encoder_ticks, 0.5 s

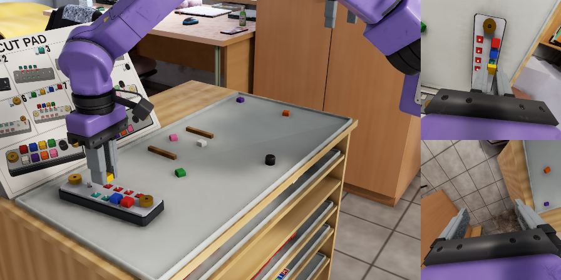R joints 105 42 91 98 60 123 -166, 501 -159 228, 0 0 -100, 0 100 0, 94. L joints 141 34 -43 80 24 -60 -19, 384 656 81, -1 -1 -100, -37 93 0, 17. Torso joints 680. Base. Camera -256 939 469, 70 -57 -43, -63 -77 -1
3242,2530,3082,3164,2730,3448,161,94,3652,2437,1564,2955,2316,1367,1827,17,680,0,0,2048

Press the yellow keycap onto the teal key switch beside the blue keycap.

3242,2529,3082,3163,2730,3449,161,94,3627,2453,1577,2936,2318,1380,1833,0,680,0,0,2048
